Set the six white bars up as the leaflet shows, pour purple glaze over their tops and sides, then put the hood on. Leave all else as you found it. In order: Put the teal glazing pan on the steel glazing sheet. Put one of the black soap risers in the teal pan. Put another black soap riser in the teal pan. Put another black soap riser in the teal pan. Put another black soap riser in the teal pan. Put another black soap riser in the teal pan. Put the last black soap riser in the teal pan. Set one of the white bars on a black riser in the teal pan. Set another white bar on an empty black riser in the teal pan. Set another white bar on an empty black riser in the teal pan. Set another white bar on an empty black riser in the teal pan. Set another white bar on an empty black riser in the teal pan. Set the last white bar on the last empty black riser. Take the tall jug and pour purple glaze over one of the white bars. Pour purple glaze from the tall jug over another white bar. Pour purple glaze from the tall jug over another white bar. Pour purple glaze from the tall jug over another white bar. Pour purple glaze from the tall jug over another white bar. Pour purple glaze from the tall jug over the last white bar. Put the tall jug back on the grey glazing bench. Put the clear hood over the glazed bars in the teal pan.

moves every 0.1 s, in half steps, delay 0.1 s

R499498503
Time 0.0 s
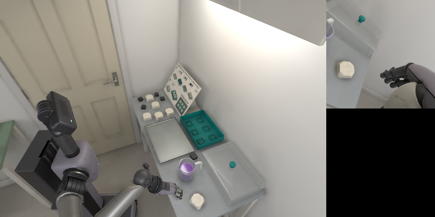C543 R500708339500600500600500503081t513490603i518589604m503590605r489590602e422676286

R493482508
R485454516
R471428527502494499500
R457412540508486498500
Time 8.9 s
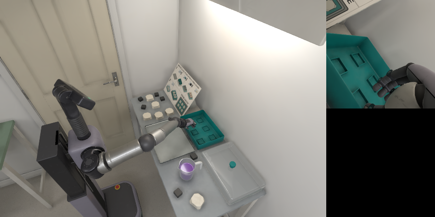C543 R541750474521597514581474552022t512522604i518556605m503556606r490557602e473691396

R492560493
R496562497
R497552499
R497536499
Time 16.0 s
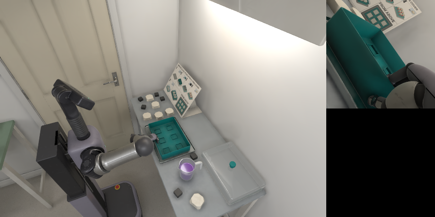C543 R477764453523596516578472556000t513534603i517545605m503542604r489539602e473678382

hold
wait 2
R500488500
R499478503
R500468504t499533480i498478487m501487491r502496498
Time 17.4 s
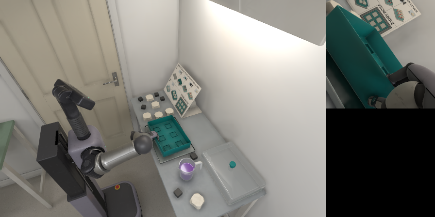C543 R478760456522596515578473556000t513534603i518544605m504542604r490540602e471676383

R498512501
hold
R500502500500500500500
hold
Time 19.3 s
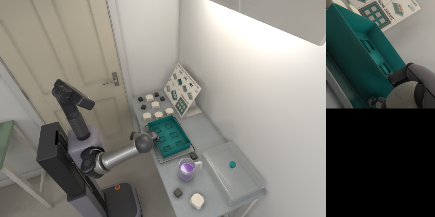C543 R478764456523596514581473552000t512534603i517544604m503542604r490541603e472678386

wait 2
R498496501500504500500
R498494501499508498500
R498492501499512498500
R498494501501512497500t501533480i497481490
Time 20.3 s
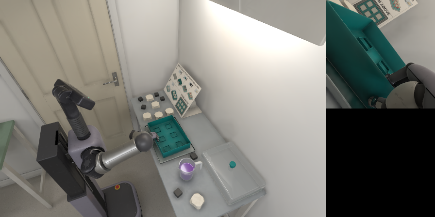C543 R478764456524596512585473546000t512534603i519543605m503542604r490542603e471678388

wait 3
R499500498
hold
hold
R500500500
hold
hold
R500490500
R500478500500498500500t502532480i497482490m501485489r501491495
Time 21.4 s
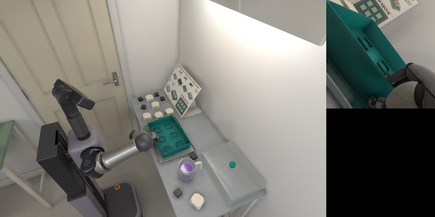C543 R478764456524596512585473546000t512534603i519543605m503542604r490542603e471678388

R498468501500496500500
R497464499501492497500
R496468500501492497500m501485489r503490495
R498474501
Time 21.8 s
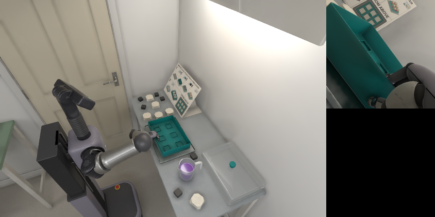C543 R478760456524596513583473548000t512533603i518543605m504542604r488541602e471675386

R500482500499496498500r503493497
Rt502533480i498481489r502495498
hold
hold
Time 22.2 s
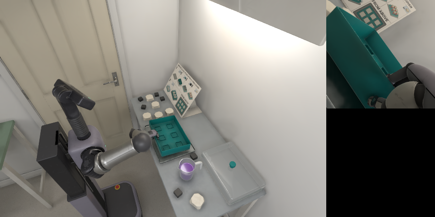C543 R478757456523596513582473550000t513533603i518544605m503541603r489539602e470673384

hold
hold
Ri499480489r502497498
R496496502
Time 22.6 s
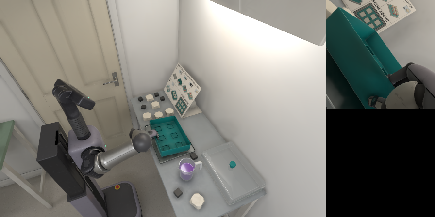C543 R478757456523596513582473550000t513533603i517544605m503541603r489539602e470673384

hold
Rt501532481r502492496
hold
Rr501493496
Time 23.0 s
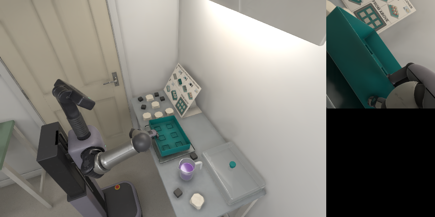C543 R478757456523596513582473550000t513533603i517544605m503541603r491539602e470673384

hold
hold
R498498501501496497500
R498498501501494497500
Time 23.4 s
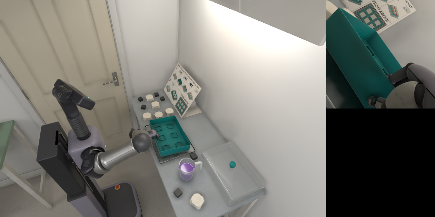C543 R478757456523596513582473550000t513533603i517544605m503541603r491539602e470673384

R498500501501492497500
R498500501
R498504501502496499500
R498508501
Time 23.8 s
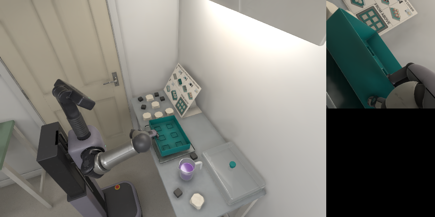C543 R478757456523596514580473553000t513533603i517544605m503541603r490539602e470673383

R498512501
R498512501
R498512501
R498512501
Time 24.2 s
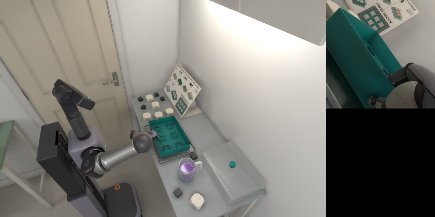C543 R478760456523596515580473554000t513533603i517544605m503541603r490539602e471674384

R498512501
R498512501
R498512501
R498514501
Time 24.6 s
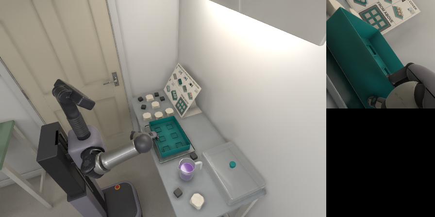C543 R478762456523596515580473554000t513533603i517544605m503541603r490539602e471676385

R500514500e507516501
R500514500
R500512500
Rr500495497
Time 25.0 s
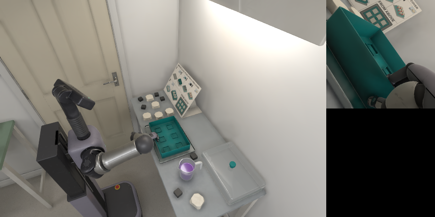C543 R478764456523596515580472554000t513533603i517544605m503541603r491539602e472678385

R498498501
hold
hold
Rr502497498
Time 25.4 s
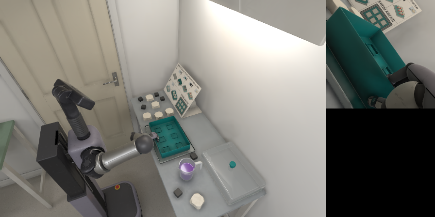C543 R478764456523596515580472554000t513534603i517544605m503541603r489538601e472678385

hold
hold
R500498500t499517492i499489495m501493495r500498499
Rt500499500i500499500m500499500r499499500
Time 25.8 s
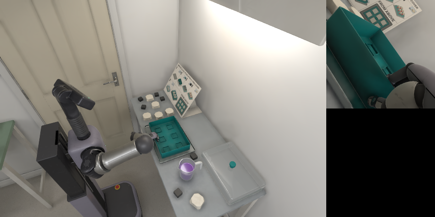C543 R478764456523596515580472554000t513534603i517544605m504541603r490539602e472678385

R500496500t500498500i500502500m500501500r499501500
Rt500498500i501503500m498502500r499503500
R497496499t499497500i500504500m499504500r500504499
R498490501t499493500i500508500m499510500r499514501
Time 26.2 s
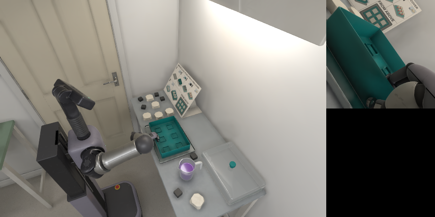C543 R478764456523596515580472554002t514530604i517546605m504543604r489541602e472678385

R498472501t499489500i500510500m500512501r499516501
R500446500t500492500m500510501r500512501
R503414496m500506501r501507500
R510392489498500501500t500499501m500503501
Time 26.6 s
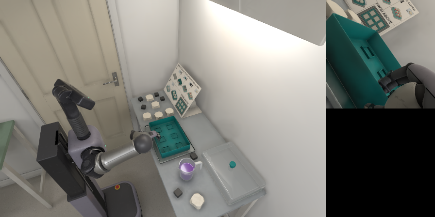C543 R478758456523596515580472554022t513521604i517556605m503555605r488556602e471675384

R530390470494502501500
R552406451488504503500e464440415
R574436432484506503500
R588464420479508503500
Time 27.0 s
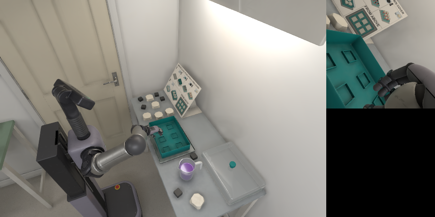C543 R484742451523597511581475554024t513520605i517557605m503557605r489558602e465663373

R598484418478510504500
R604494422475510503500
R612496429475510503500e498502477
R617498438475510503500e506508493
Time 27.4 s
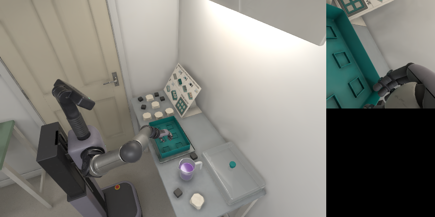C543 R500739437521598497584484552024t513521605i517557605m503557605r489558602e462660363

R624498450475510503500e512514512
R629500459475510503500e520520528
R630502471475510503500e527530543
R630508476475510503500
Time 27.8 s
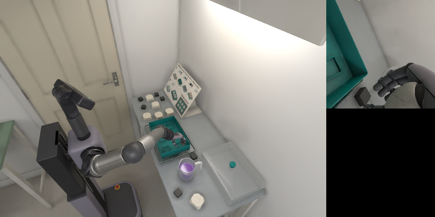C543 R521739428518597482587493549024t513521605i517557605m503557605r489558602e464662363

R619532481479508501500
R601556485483506501500
R569572492
R540570496
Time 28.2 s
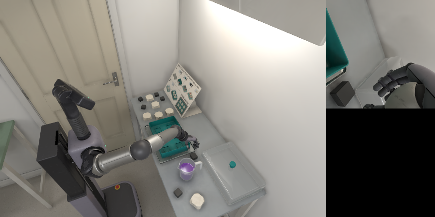C543 R540745424515594470589500545024t513521605i517557605m503557605r489558602e470670372

R515550499
R503526501499500498500
hold
hold
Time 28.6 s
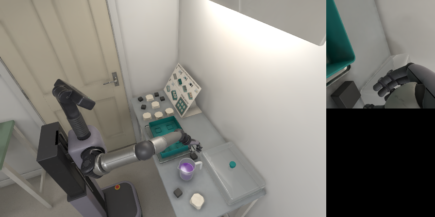C543 R544753424515594469589501545024t513521605i517557605m503557605r489558602e473677376

hold
Ri501501501
R498498501t500497501i500505502m500497498
Rt500488501i499515502m500486488r501490494
Rt500477501i497524500m501482475r501480480
Rt500473498i496526497m502484465r502477464
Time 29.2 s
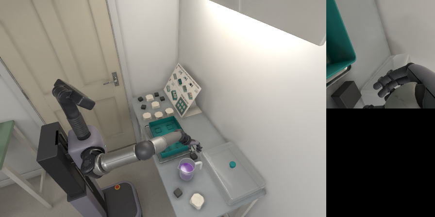C543 R544753424515594469590500545028t513517605i517563607m503553602r489556601e473677376

Rt500479497m502492470r502486460
Rm501498482r502495474
Ri499503499r500499490
Rm500500497r500500496
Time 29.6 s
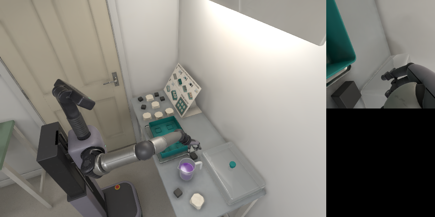C543 R544753424515594469590500545059t512491604i513588604m505537565r492533559e473677376

R498500501t500503501i499492501
R498506501t500511501i499488501
R498514501t500511501i500489501
R496522502t500513500
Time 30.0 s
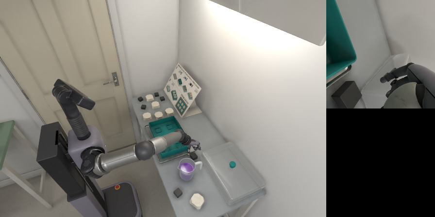C543 R544754424515594469590500545050t513496605i512579605m505537562r492533555e473677376

R496524502t500509500i500494500
R496526502t500505500
R498524501t500505500i500494500
R498524501t501515499i501485499m500500498r500501498
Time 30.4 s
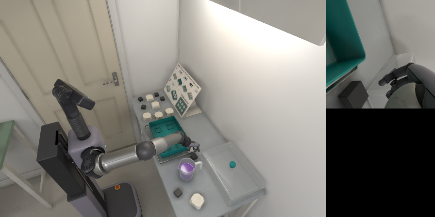C543 R544758424515594469590501545036t513506605i512573605m505537562r492533555e474679377

R496526500t500503500i500495500m499500500r500501500
R496526500500502500500t500497500i500503500m500500501r500500501
R496526502m500500501
R498524501
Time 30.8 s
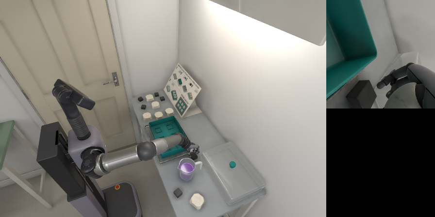C543 R544763424515594469590501544030t513510605i513568605m505537562r492534555e474681378

R498524501
R498516501501500497500
hold
hold
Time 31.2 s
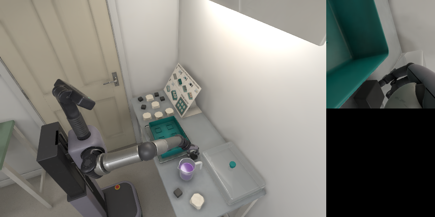C543 R544766424515594469590500544034t513507605i513571605m505537562r492534556e475684379

R496498502500500500500
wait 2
R498498501
Rt500506500i500495500
hold
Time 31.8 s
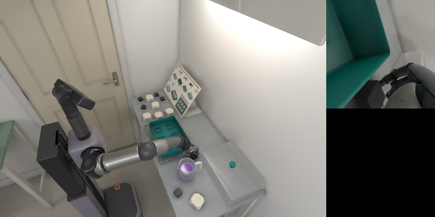C543 R544766424515594469590500544034t513507605i513571605m505537562r492534556e475684379

Ri500495500
Rt500504500i500495500
Rt500504500i500495500
Ri500495500
